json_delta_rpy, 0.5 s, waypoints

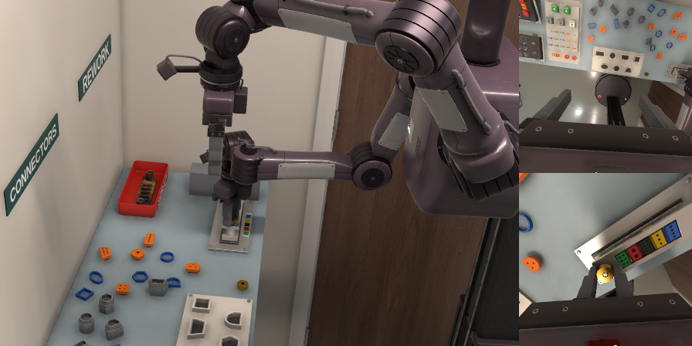R 476 -309 73, 0 0 -100, -52 -86 0, 25. L 508 154 521, 0 0 -100, 0 -100 0, 110. Base. Camera 477 1272 1138, -3 -86 -51, -100 0 7

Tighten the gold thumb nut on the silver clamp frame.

{"right": {"position": {"x": 0.3, "y": -0.5, "z": 0.3}, "rotation": {"roll": 0.0, "pitch": 0.0, "yaw": 6.9}, "grip": 0.33}, "left": {"position": {"x": -0.3, "y": 0.2, "z": 0.1}, "rotation": {"roll": 0.2, "pitch": 0.1, "yaw": 0.0}}, "base": {"forward": -0.2, "left": 0.0, "turn_left": 0.0}}
